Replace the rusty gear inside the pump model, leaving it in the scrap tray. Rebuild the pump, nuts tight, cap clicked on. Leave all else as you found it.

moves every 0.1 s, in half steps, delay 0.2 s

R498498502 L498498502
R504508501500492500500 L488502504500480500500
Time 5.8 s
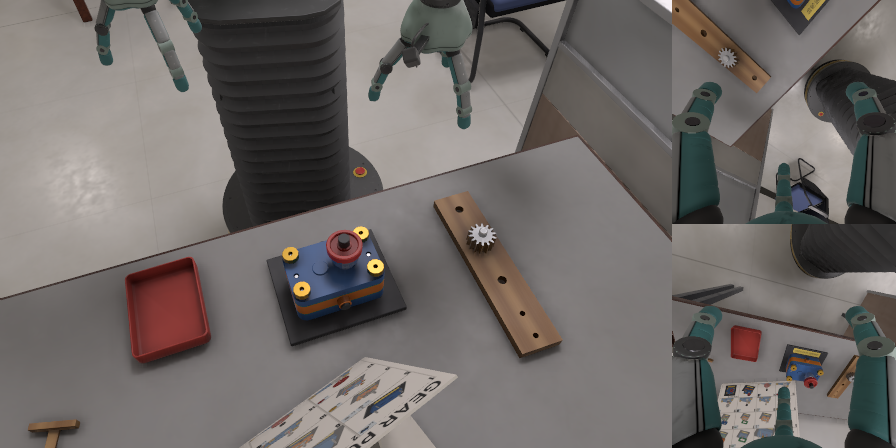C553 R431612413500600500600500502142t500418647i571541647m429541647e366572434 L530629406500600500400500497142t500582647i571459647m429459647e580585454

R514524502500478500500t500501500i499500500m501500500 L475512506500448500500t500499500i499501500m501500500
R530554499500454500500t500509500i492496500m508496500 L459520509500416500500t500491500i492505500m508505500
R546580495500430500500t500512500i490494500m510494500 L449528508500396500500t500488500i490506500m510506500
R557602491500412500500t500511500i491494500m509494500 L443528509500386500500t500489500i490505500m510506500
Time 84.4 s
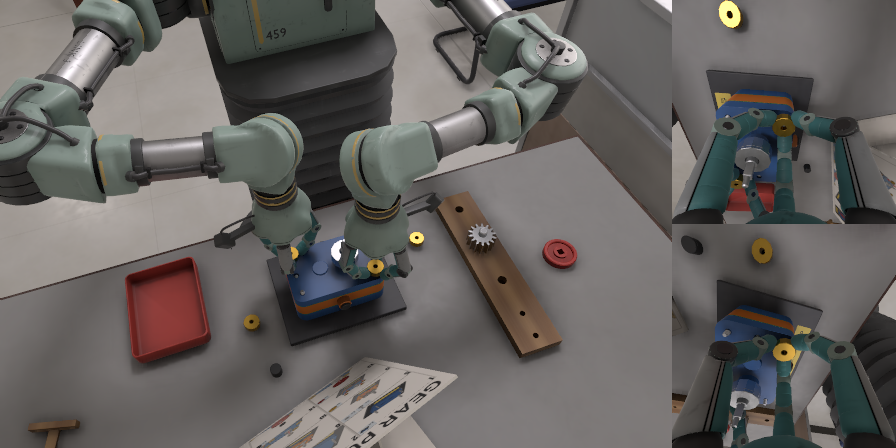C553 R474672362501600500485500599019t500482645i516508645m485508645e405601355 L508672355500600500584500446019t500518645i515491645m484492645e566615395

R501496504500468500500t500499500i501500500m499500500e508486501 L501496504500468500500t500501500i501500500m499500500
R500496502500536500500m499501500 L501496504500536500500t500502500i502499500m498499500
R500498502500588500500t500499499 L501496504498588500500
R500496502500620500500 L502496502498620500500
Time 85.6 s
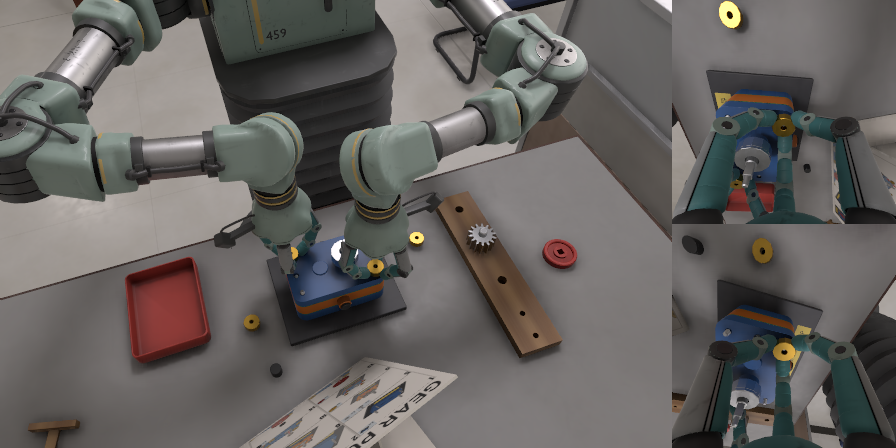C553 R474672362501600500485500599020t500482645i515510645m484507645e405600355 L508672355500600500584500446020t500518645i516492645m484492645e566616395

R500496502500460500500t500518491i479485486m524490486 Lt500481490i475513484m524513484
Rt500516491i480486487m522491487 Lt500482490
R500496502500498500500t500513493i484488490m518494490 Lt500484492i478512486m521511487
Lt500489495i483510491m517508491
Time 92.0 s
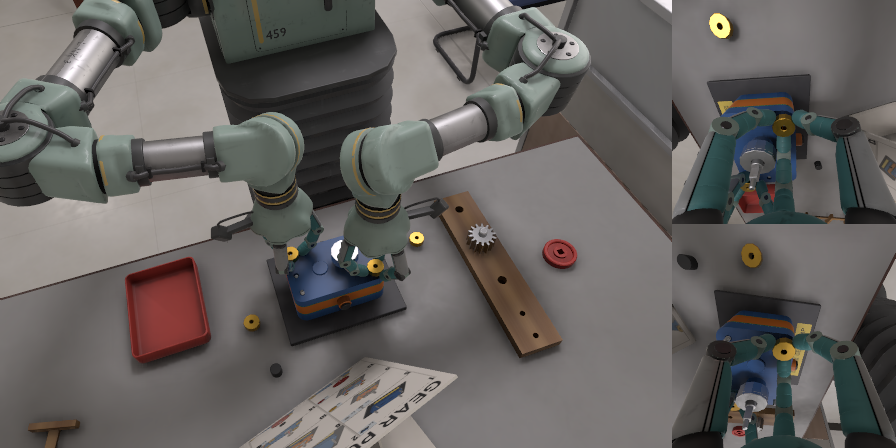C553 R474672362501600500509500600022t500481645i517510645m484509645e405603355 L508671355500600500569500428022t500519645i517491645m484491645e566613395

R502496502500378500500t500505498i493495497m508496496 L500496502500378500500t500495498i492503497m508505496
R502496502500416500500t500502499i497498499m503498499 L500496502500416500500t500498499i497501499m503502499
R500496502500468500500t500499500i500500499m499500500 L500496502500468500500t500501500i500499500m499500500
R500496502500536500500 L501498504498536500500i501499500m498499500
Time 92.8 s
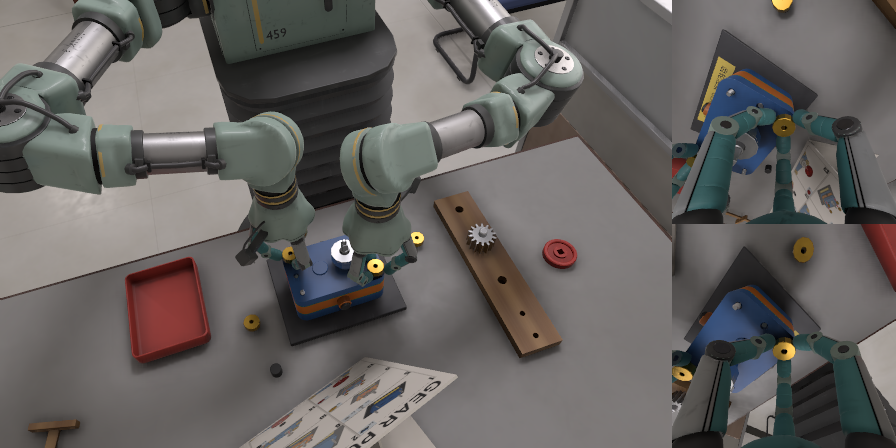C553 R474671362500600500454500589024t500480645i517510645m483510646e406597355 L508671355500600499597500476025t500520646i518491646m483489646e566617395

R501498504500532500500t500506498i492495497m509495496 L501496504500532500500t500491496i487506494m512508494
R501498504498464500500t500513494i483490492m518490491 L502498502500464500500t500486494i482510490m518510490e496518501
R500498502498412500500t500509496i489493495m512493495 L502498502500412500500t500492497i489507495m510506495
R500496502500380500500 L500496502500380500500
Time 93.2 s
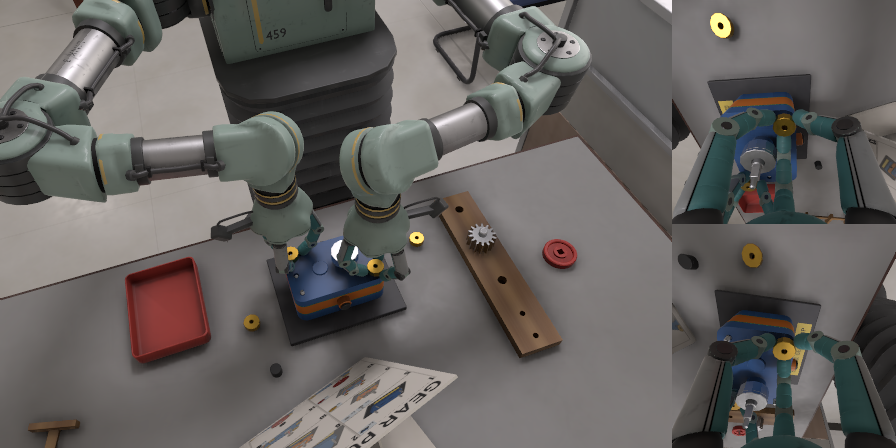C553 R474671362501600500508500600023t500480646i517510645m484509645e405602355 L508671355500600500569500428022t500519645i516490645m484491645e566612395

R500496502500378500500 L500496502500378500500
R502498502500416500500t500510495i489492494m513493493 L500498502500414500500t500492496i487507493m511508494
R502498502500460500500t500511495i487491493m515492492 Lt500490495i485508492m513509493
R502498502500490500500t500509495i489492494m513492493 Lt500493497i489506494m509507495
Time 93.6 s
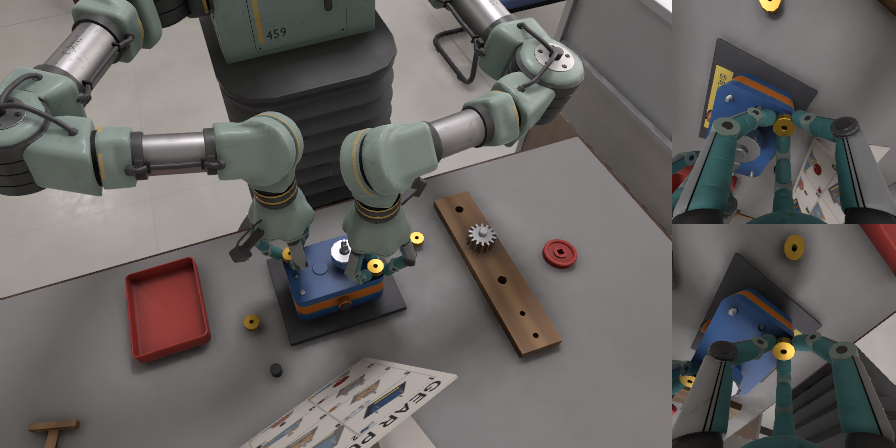C553 R474671362501600500448500585021t500481646i516510645m485509645e406597355 L508671355500600500599500483021t500519645i516491646m485490645e565618395

Rt500511495i487491493m514491492
Rt500512494i485490492m516490491
Lm508507496
hold
L503498504
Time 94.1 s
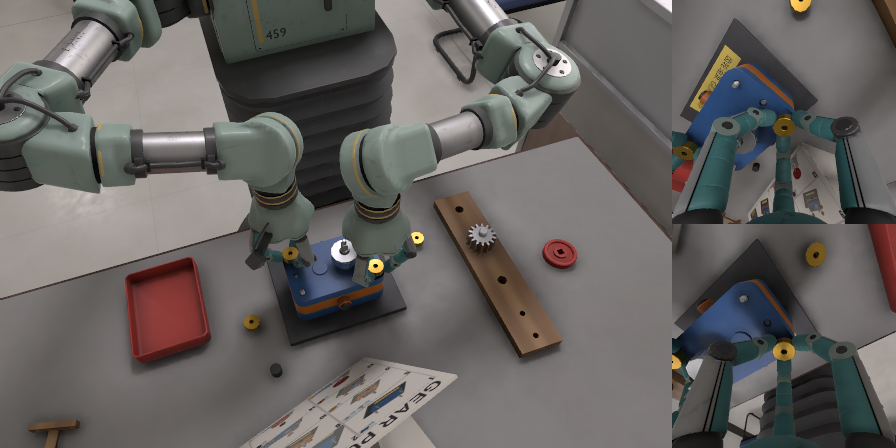C553 R474671362501600500433500574020t500482645i516510645m485509645e406596355 L508671355500600500600500501021t500519645i516491645m485490645e565619395

hold
hold
Rt500506497i492494496m508495496 Lt500496499i495503498m505504498
R502496502498508500500t500501500i500500501m501500500 L502498502500508500500t500501500i500501500m501500500
R502496502500546500500t500498500i501501500m499501500 L502498502500546500500t500502500i501499500m499499500
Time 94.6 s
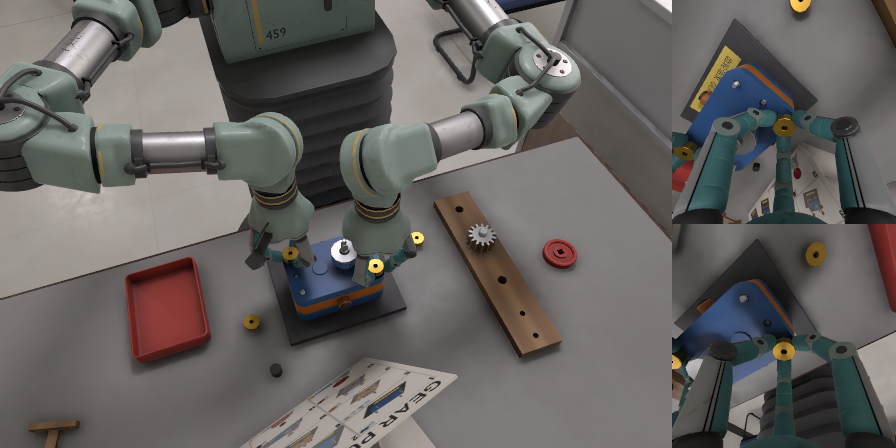C553 R474671362501600500433500574020t500482645i516510645m485509645e406596355 L508671355500600500600500500021t500519645i516491645m484490645e565619395

R500498502500590500500 L503498504500590500500
R500500502500620500500i500500499 L503498504498618500500
R500498502500622500500t500502501i502501501m498500501e500528500 L501496504498620500500t500498501i498501501m498500501
R501496504500584500500t500503499i496497498m504496498 L501498504500584500500t500499500i497502499m504502499
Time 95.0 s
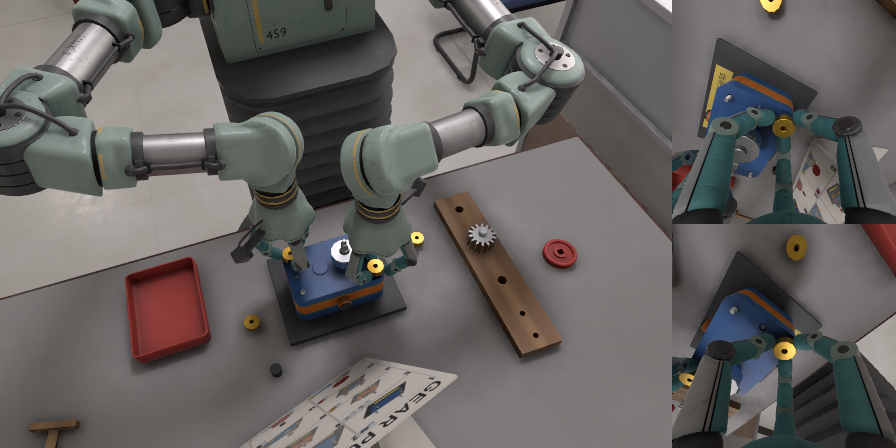C553 R475671362501600500463500593024t500480645i518511645m484511646e406598355 L508671355500600500594500465025t500521646i517490646m482489646e566617395

R501496504500532500500t500508497i488493495m511492495 L500496502500532500500t500493497i490506495m511506495
R501496504500464500500t500512493i482490490m517489490 L502496502500464500500t500488494i485510491m517510491
R500498502500412500500t500510495i488493494m513492493 L502496502500410500500t500493496i490507494m512507494
R500496502498380500500t500510495i489492494 L502496502500380500500t500494497i490506495m510507495e492540503
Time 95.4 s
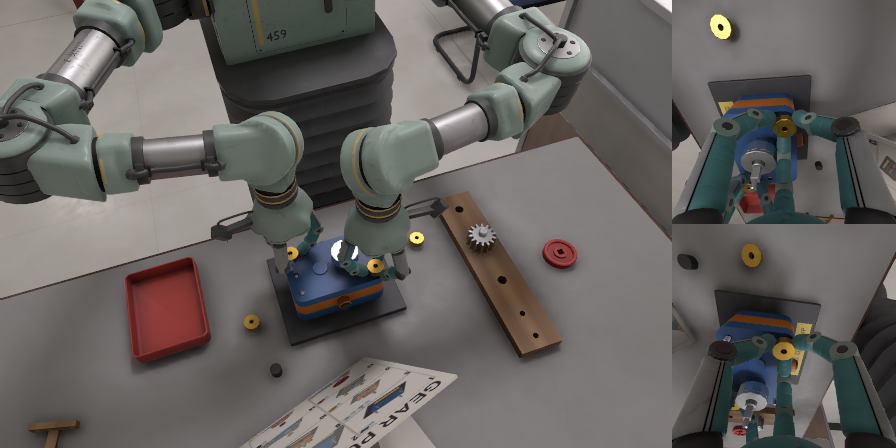C553 R474671362501600500507500600021t500481645i516510645m485509645e405602355 L508671355500600500570500429022t500519645i515490645m483490646e566612395

R502496502498378500500t500508497i492494496m510495495 L502496502500378500500t500495498i492505496m508506496
R502496502498416500500t500503499i497498499m504498499 L502496502498414500500t500498500i497502499m503502499
R502496502500468500500t500499500i500501500m499500500 L502496502498466500500t500501500i500499500m499500500
R500496502500536500500i500500499m499500500 L502496502500536500500i500499500
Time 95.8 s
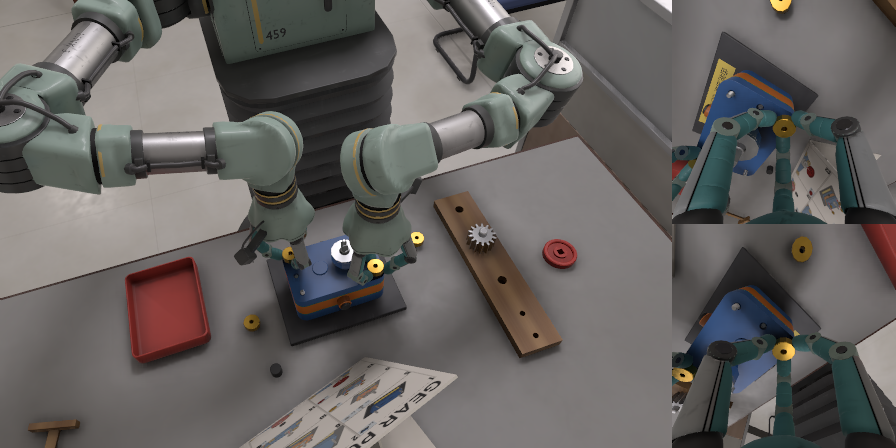C553 R474672362501600500441500581021t500481645i516510645m485509645e406597355 L508671355500600500600500491021t500518645i516491645m484489646e566618395

R500498502500588500500i500500499 L502498502500590500500m499500500
R500498502500620500500 L502498502500620500500
R500498502500622500500t500498501i504501502m498500501 L500498502500622500500t500499502i502500501m499500501
R500498502500584500500t500503499i497497499m505497498 L499496504500584500500t500500501i497503499m503503499
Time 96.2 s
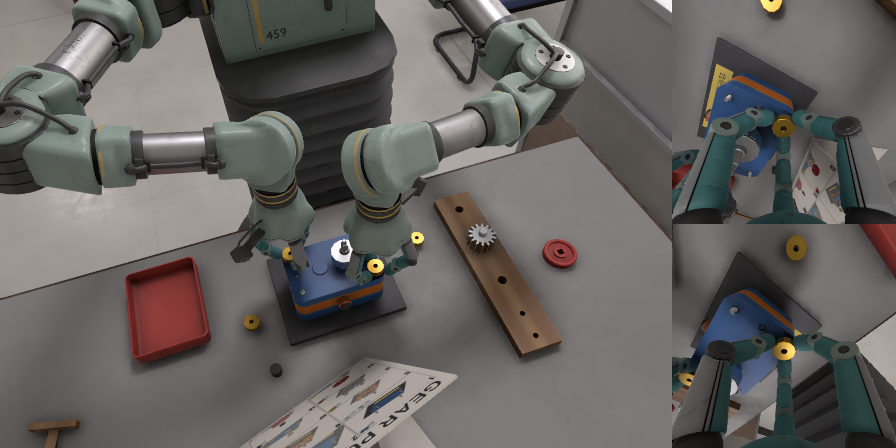C553 R474671362501600500463501593024t500480645i517511645m483510646e406597355 L508671355500600500594500466025t500520645i517489646m482489646e566617395

R501498504500532500500t500509497i489493495m512493494 L499496504500532500500t500494498i490507495m511507495
R501498504500464500500t500514494i483490491m518490490 L501498504500464500500t500489494i483511490m518510490
R500496502500412500500t500507497i490494495m511493494 L502498502500410500500t500488493i484510490m517509490
R502496502500380500500i491494496 L502496502500380500500t500489494i484509491m516510491e492542503
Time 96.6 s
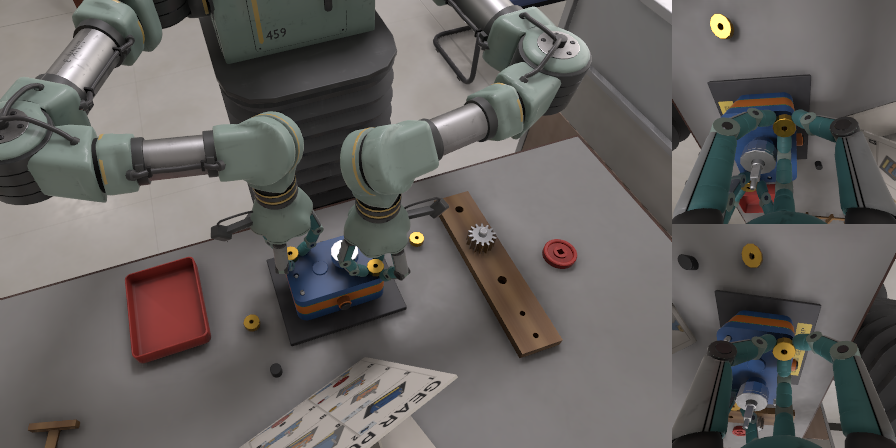C553 R474671362501600500507500600021t500481645i517510645m485509645e405602355 L508671355500600500570500429022t500519646i516491646m483491646e566612395

R502496502498378500500t500505498i493495497m509495496 L502496502500378500500t500492496i488507494m511508494
R502496502498416500500t500502499i498498499m503498499 L503496504500416500500t500497499i496502498m504503498
R500496502500468500500t500499500i500500499m499500500 L503496504498468500500t500501500i501500500m499500500
R500498502500536500500m499500500 L503496504498536500500t500502500i501499500m498499500
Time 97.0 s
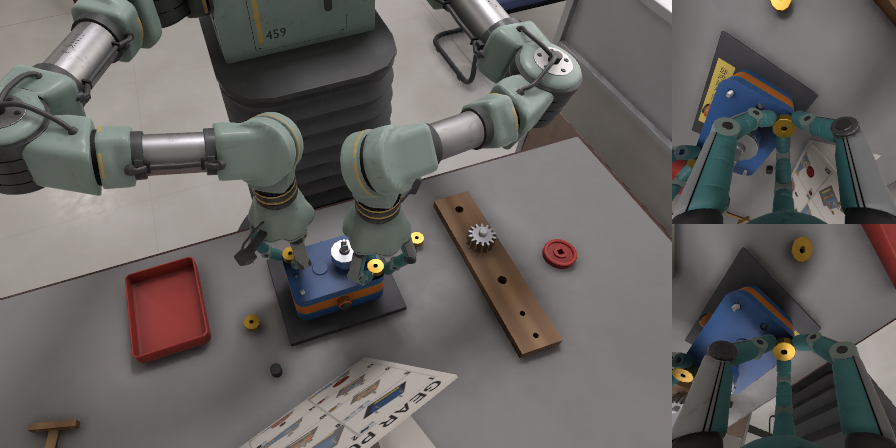C553 R474671362501600500441500581021t500481645i517510645m484509645e406597355 L508672355500600500600500491021t500518645i516491645m485490645e565618395

R500498502500588500500 L502496502500588500500m499500500
R501498504500620500500e502526500 L500496502500620500500
R500498502500622500500t500501501i504502502m499500500 L500498502500622500500t500499502i502499501m502502501
R501498504500584500500t500501500i500499501m504498499 L501498504500584500500t500500501i497502499m503502499
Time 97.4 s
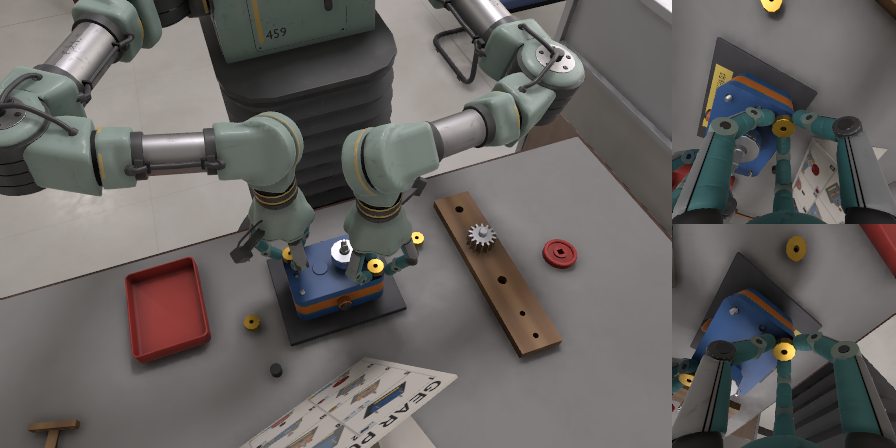C553 R474671362501600500463500593024t500480645i517511644m482510646e406598355 L508671355500600500594500466025t500520645i518489646m482489646e566618395

R501496504500532500500t500507497i491495497m511494495 L501496504500532500500t500494497i490506495m510506495
R501496504500464500500t500512494i484490492m517490491 L501498504500464500500t500489494i483510491m517509490
R500496502500412500500t500508496i490494495m511493494 L500498502500412500500t500489494i484510491m518509490
R502496502500380500500t500507497i492495496 L500496502500380500500t500495497i490505495m511506494
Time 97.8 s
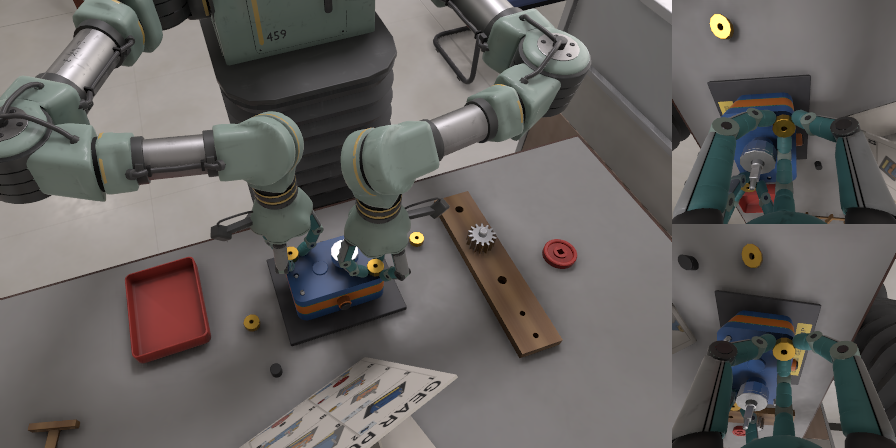C553 R474671362501600500507500600022t500481645i517510645m484509646e405601355 L508671355500600500570500429022t500518645i516491645m482491646e566613395

R502496502498378500500t500505498i494496497m508496496 L503496504500378500500t500496498i492504496m508505496
R502496502498416500500t500502499i498498499m503499499 L503496504500416500500t500499500i497501499m502502499
R500496502500466500500t500499500i501500500m499500500 L503496504500468500500t500501500i500499500m499500500
R500496502500536500500t500499500m499500500 L502496502500536500500
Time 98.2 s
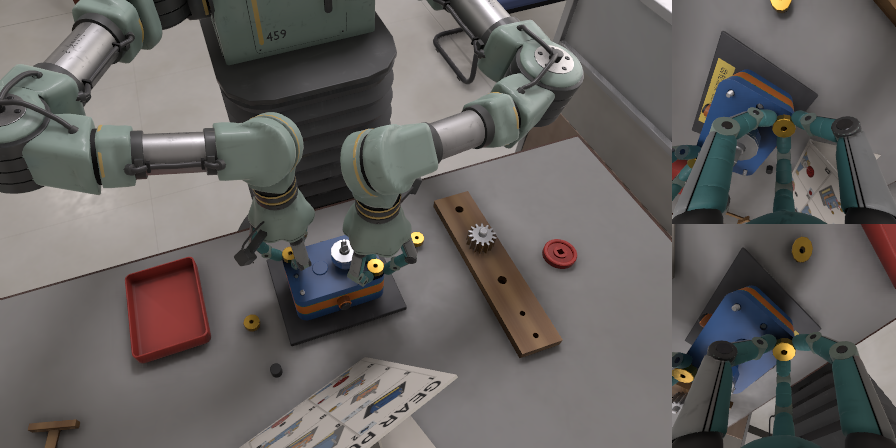C553 R474671362501600500441500581021t500481645i517510645m484509645e406597355 L508672355500600500600500491022t500518645i516491645m483490645e566618395

R500496502500588500500 L502496502498588500500
R501498504500620500500 L500496502498620500500
R501498504500622500500t500501501i499499501m499501500 L501498504500622500500t500500502i502500501m498499501
R501498504500584500500t500498501i498499501 L500498502500584500500t500502502
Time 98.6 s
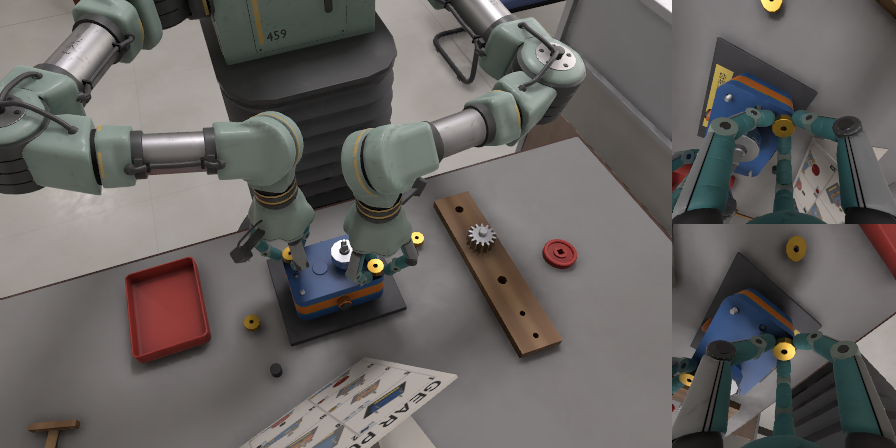C553 R474671362501600500463500593025t500480645i518510645m482510646e406597355 L508671355500600500594500466025t500520645i517489646m482490646e566617395

R500498502500532500500i501501501m500501501 L500498502500532500500t500498499i496503498m506503498
R500498502500464500500t500504498i494497497m507496497 L500496502500464500500t500491496i486508494m515508494
R502498502500412500500t500510495i488494493m514492493 L501498504500412500500t500486494i481511490m520511490e494534503
R503498504498380500500t500514494i483490490m518490490 L501498504500380500500
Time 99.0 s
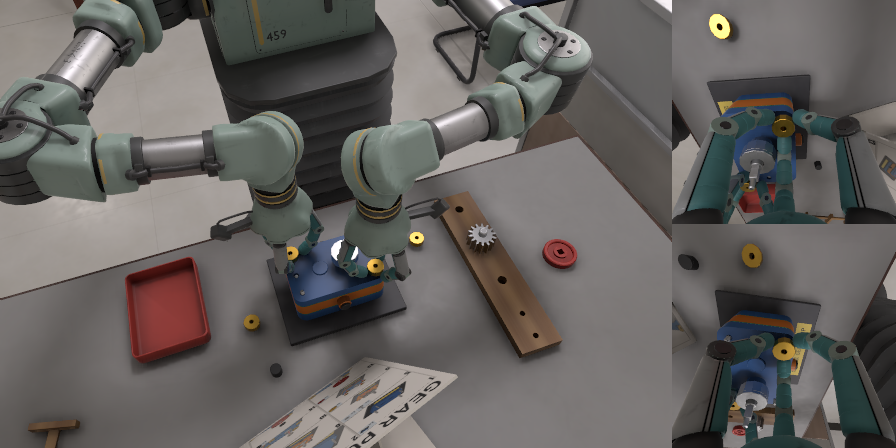C553 R474671362501600500507500600026t500478646i518510647m482510646e405602355 L508671355500600500570500429024t500519645i517490645m482490646e567612395

R502496502498378500500t500510496i488493494m513493494 L501498504500378500500t500491496i487506493m513507493
R501496504500416500500t500502500i496498499m504498499 L501498504500416500500t500498499i495502498m504502498
R501496504500468500500t500498501i501501501m498501501 L501496504500468500500t500501500i501499500m499499500
R501496504500536500500t500498500i502501500m498501500 L501498504500536500500t500502500i501499500m498499500
